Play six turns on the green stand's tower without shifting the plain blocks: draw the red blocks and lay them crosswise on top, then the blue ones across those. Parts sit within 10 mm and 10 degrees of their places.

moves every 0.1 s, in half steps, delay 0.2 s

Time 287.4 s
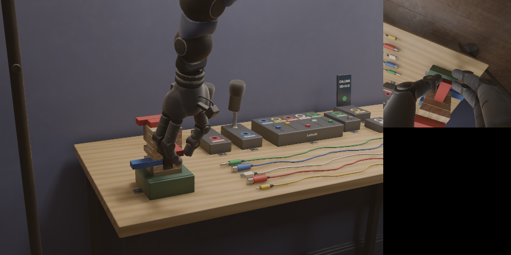C518 R497600503491597524424509436020t500477676i515520678m485521678e588450508

hold
R502496498500498502500t500503500i500498500m500497499
R504496499499496504500t500506498i500496498m500494498
R504498499499494504500t500509497i500494497m500492497
Ri500495498
Rm500491497
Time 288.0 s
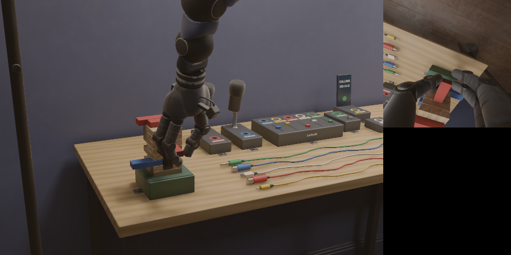C518 R497600503488597523426507434016t500480676i515517676m485520678e590450510

Ri500498500
Rm500490497
R502496500
hold
R503496494
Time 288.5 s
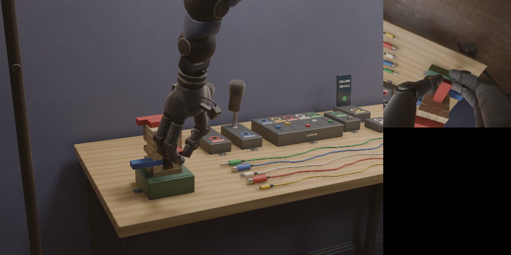C518 R497600503488597523426507433014t500481675i515513676m485521678e591451510

R506496491
R509496485
R510494479
R510486469500504500500
R509472465500508500500
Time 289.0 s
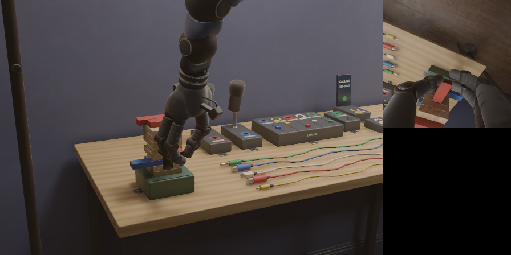C518 R498600501488596523426507433014t500481675i515513676m485521678e591450510

R497448473500518500500
R485426483500528500500e490464468
R480414488500532500500e487460459
R475412491500534500500e490482478
R474418495500536500500e487504495
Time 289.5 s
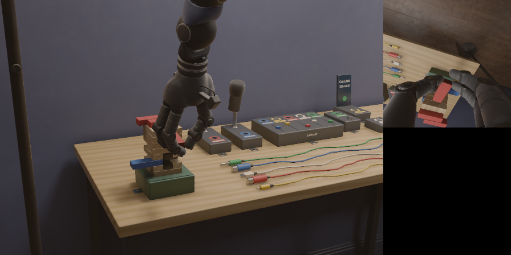C518 R496587495491596525416506447014t500481675i515513676m485521678e590441502

R474430499500534498500e474500487
R467450504502534498500
R460468505502536500500
R458480506502534500500
R457488510500534500500
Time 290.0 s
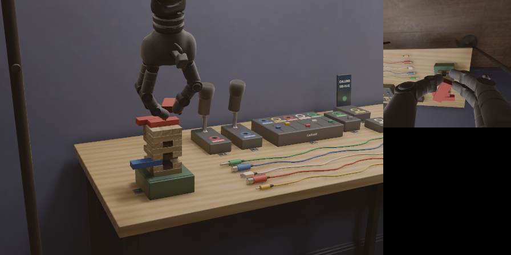C518 R488570495500596527403507477014t500481675i515513676m485521678e583439496

R459494515500534500500
R460496517502534500500
R466498518502534500500
R470498519502534500500
R476496522502534500500
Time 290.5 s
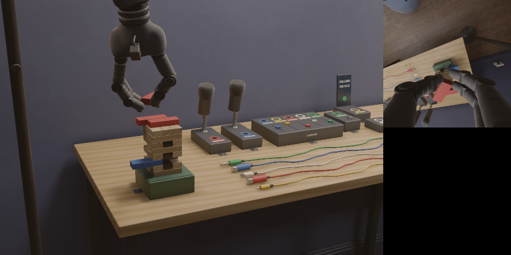C518 R475568500511596526401507514014t500481675i515513676m485521678e568442489

R481496523500534500500
R487498524500534500500e459514480
R493500527502534500500e461512480
R499496528502536500500t500506499m500489496
R503498529502534500500
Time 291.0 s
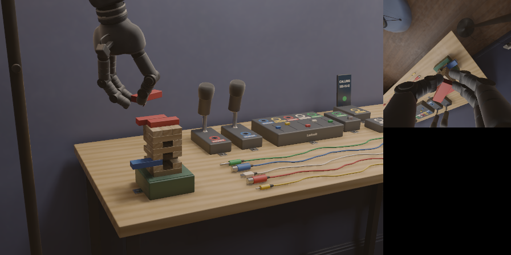C518 R470568506518596522410508543014t500481675i515513676m485521678e558445485

R507500530502534498500
R509498530500534498500
R508498524500526500500
R507496516502518500500
R507496505
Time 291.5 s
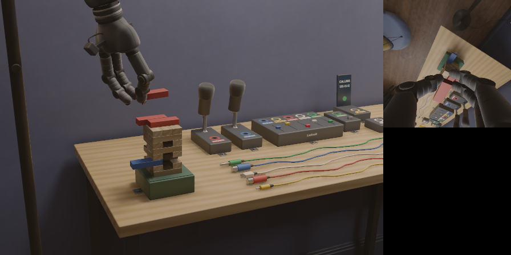C518 R471569514525596515429508570014t500480676i515513676m485520678e555450487

R504496499
R502496498500500500500
hold
hold
hold
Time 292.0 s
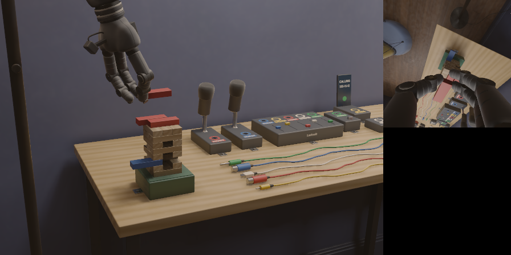C518 R471569516526596514433507574014t500480676i515513676m485520678e555451487

hold
R505502497
R507510497
R508524500500502502500
R508534500499504504500
R510540500499504504500
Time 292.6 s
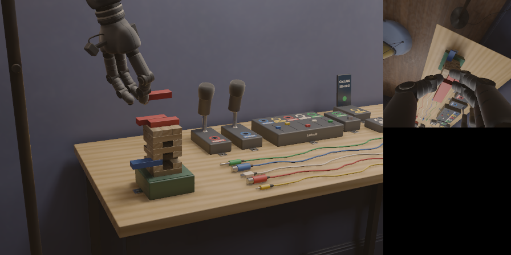C518 R472571516526596514433507574014t500480676i515513676m485520678e555452489

R513542498499504504500
R509536498
R506528499
R504524499
R504524499500500502500
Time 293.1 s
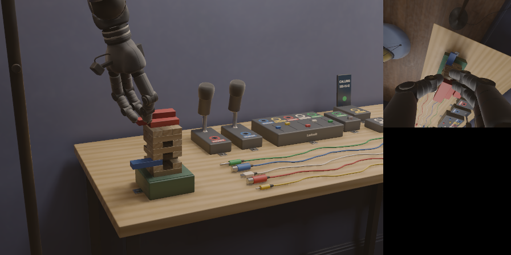C518 R474583516524596513435506576014t500480676i515513676m485520678e557458495

R504518499
R504508499t500506498i500499500m500491497
R502500498t500502499m500497499
Rt500499500i500501500m500501500
Rt500498500i500503500m500502500
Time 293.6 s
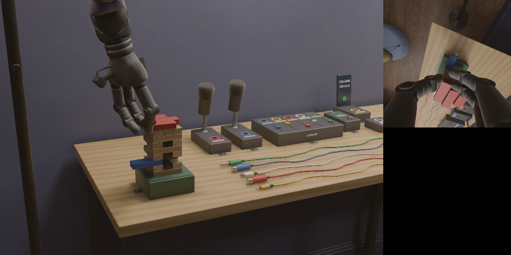C518 R474588516523596512435506576014t500480676i515513676m485520678e557461497

Rt500497500i500504500m500502500
hold
hold
Ri500503501
R501496496t500499500i500504502
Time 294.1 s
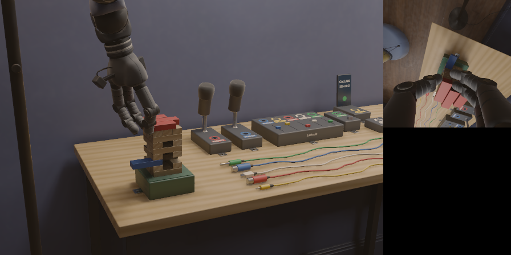C518 R474588516523596512435506576020t500477676i515516676m485523678e557461497

R497494495i500505502m500499500
R489492494t500496500i500508501m500503500
R477492494500502498500t500496500
R470490498500504498500
R473492515500506498500t500498500
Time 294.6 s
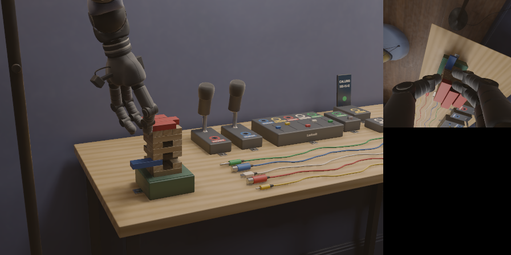C518 R472587516523596512435506576026t500474676i515523678m485524678e553461494

R483496527501506496500m500501500
R495498526501504496500
R503496515500502498500i500501500
R513494508500502500500
R517496505
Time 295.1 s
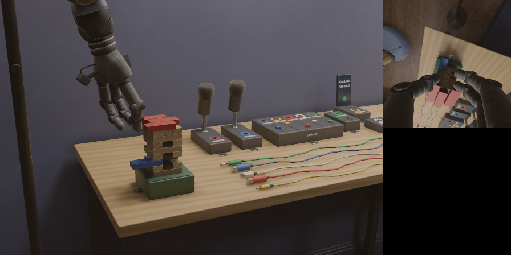C518 R466587521527596511439508579032t500472676i515526678m485527678e546464490

R521496506
R523496506
R521496506
R515498505
R510496502
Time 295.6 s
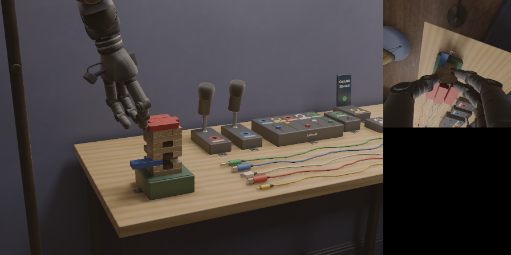C518 R471587523527596511440508579032t500472676i515527678m485527678e551463494

hold
R503496496
hold
R501496496t500502500i500498500m500498499
R495494495t500503499i500499500m500497499
R485494491t500502500i500498500m500498500
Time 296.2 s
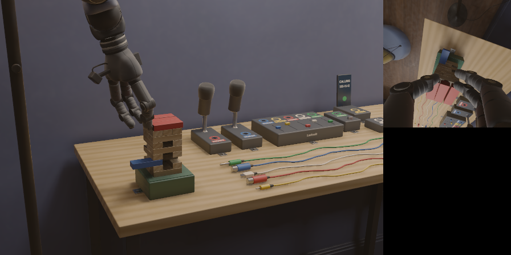C518 R472587524527596511440508579032t500472676i515527678m485526678e551463494

R475506481500498502500t500502500m500498500
R469524472499496504500t500500501m500500501
R469544468497496504500t500503500i500498500m500498500
R474560465497498504500t500499500i500500501m500501500
R484562468497498504500t500499500
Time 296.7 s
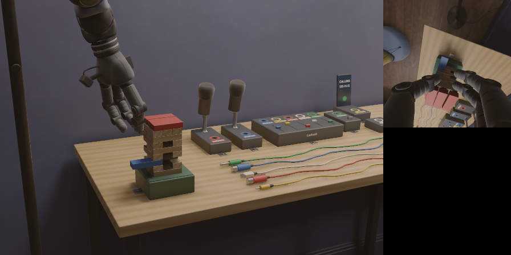C518 R464592518526596511438508578027t500475677i515525678m485524678e545466491

R491554474m500501500
R497536483e482526497
R500520488
R501506492
hold
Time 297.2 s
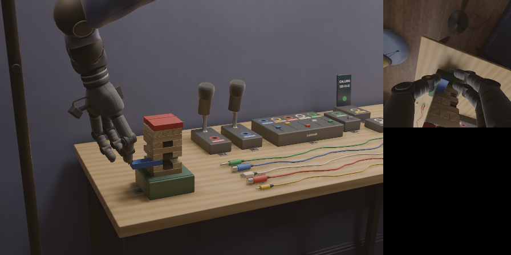C518 R461606513525596510437508577028t500474677i515525679m485525678e541473491

hold
hold
hold
R506498499
R508502500
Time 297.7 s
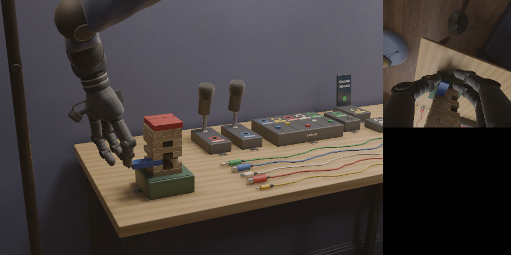C518 R461607512524597510437508577028t500474677i515525679m485525678e541473491

R514508503
R518510503
R518510503500498500500
R516508503i500499500
R514504503t500501500i500498499m500499500
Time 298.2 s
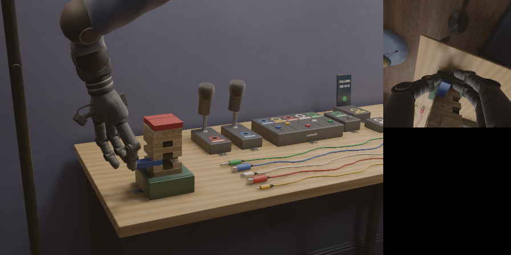C518 R464609513524597510437508577028t500474677i515525679m485525678e543474494

R510500502t500502500m500498500
Rt500501500m500499500
R502498498i500499500
Rt500505500i500496500m500495500
hold
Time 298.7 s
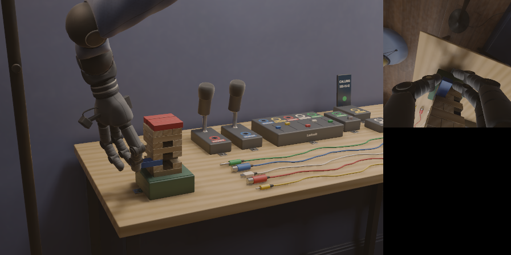C518 R466611514524597510436508577025t500475676i515523678m485523678e544474495

Rt500505500i500496500m500495500
Rt500501500i500501500m500499500
Ri500501500
Rm500499499
hold
R504496499500496500500
R504496499500494500500
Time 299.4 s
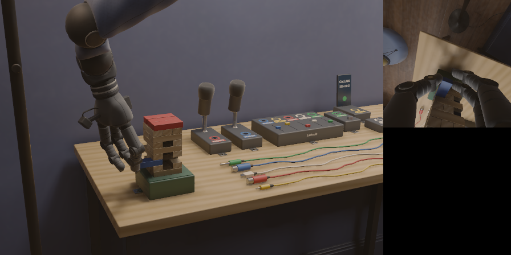C518 R466611514524597510436508577020t500478677i515521678m485521678e544474495

hold
hold
R499496496
R495496495
R491496494
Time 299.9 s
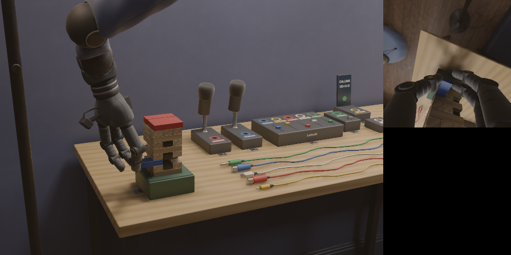C518 R466611514524596510434508575020t500478677i515521678m485521678e544474495

R487496492
R487496492
R489496492
R495496495
hold
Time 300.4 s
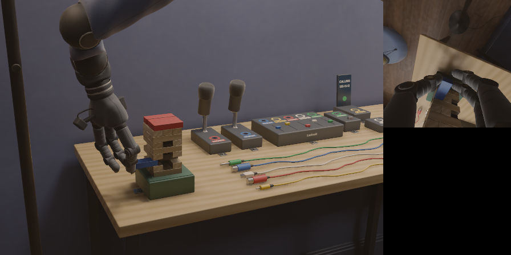C518 R462611513524596510434508575020t500478677i515521678m485521678e541475492

R502496498
hold
Rt500502499i500499500m500498500
R502496498502498500500t500505498i500497499m500495499
R503498496502496500500t500508497i500494499m500493498
R503498496502496502500t500509496i500494498m500491497
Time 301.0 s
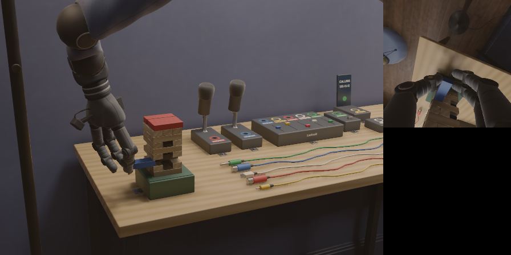C518 R462611512524596511434508575019t500479676i515520678m485521678e541475492

R503496496502496502500t500509497i500495498
Ri500497499m500490497
R502496498
hold
hold
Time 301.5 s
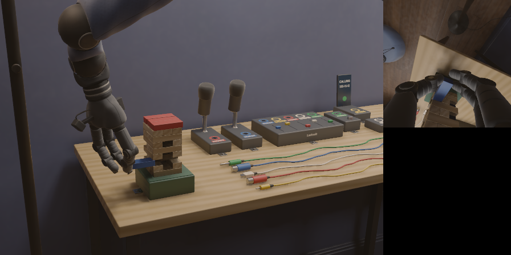C518 R462611512523597513432507573013t500481676i515513676m485521678e541474492

R500496498
R497496495
R489496492
R484494489
R477484483502496500500
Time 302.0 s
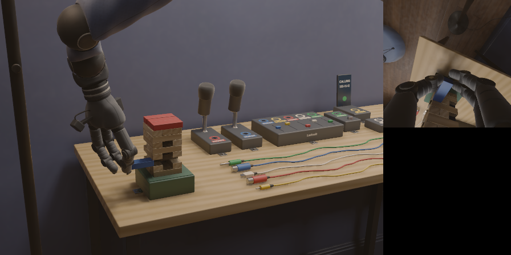C518 R459611511523597512432507573013t500482676i515513676m485521679e540475491

R475466481502492500500
R488436479500486500500
R504412480500478500500
R514400482500474500500
R515394483500472500500
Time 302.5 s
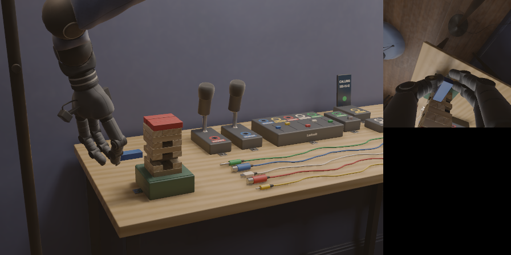C518 R456599507521596515424506565013t500482676i515513676m485521679e540467485

R514394482500470498500
R515396483502470498500e523436466
R522408482502470498500
R529422485500468498500
R537448489500466498500t500506498m500488496
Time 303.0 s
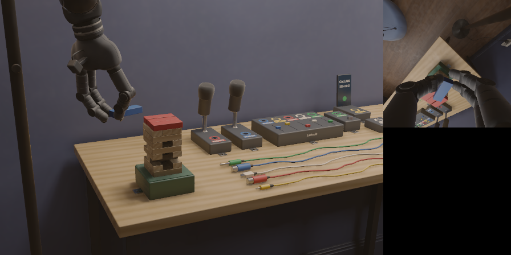C518 R460571503516596521409506541013t500482676i515513676m485521679e551447480

R543472490502466498500e544482525
R546488492502464498500e546502545
R548494495500462498500
R547498499500464500500
R544496502500464500500
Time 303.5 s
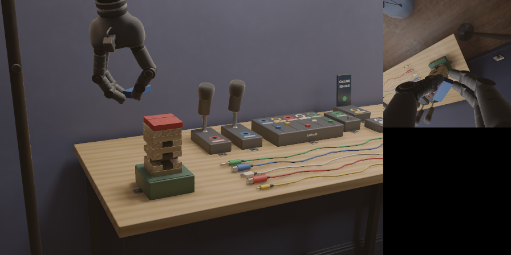C518 R471564501508596527400507507013t500481676i515513676m485521679e567441487

R543496508500464498500
R540496514502464498500
R537498517502464500500
R537498519500464500500
R538498523500462500500
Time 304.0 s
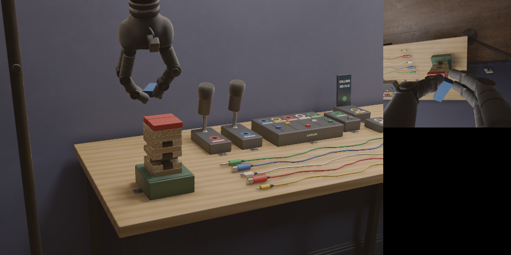C518 R481565504499596529404507472013t500481676i515513676m485521679e583438496

R538498525502462500500
R536496527502464500500e558506529
R532496526502466500500e556508529
R526496523502472500500e544512525
R517498515500482500500e527510517
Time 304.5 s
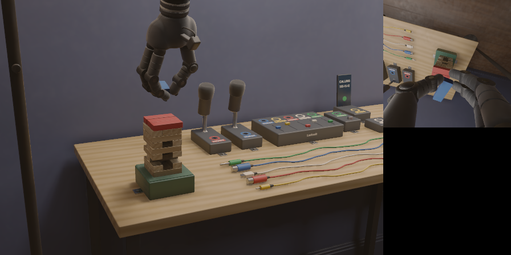C518 R491565512489596527420507440013t500481676i515513676m485521679e601439504

R509498506500492500500
hold
hold
hold
hold
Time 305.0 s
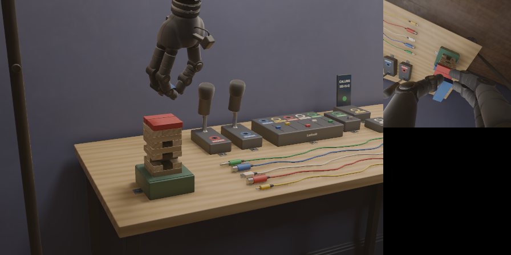C518 R493565514486596526426508433013t500481676i515513676m485521679e605440506

hold
R502504498
R502514500
R502532502498500498500
R502546502
R502552502498500500500
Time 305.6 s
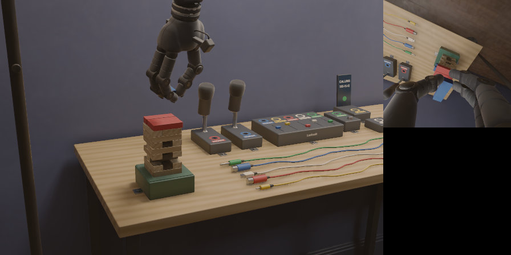C518 R493569515487596525426508434013t500481676i515513676m485521679e603442508

R502548500498500500500
R502540500
R502530498
R502520498
R502512498t500505499m500490497
